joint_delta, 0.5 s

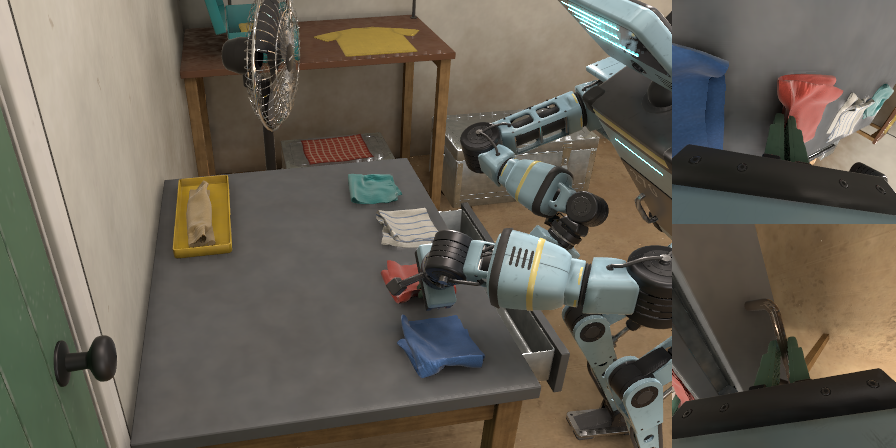R joints 108 10 -105 127 -146 105 27, 393 -6 678, 57 -1 -82, -82 0 -57, 12. L joints 120 30 -86 64 118 -69 27, 662 115 781, -1 -61 -79, 0 -79 61, 3. Torso joints 253. Base. Camera 982 1066 1554, -13 -84 -53, -99 17 -2

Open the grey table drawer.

R470464485552496575559488 L500501500503500501502501 B500500500
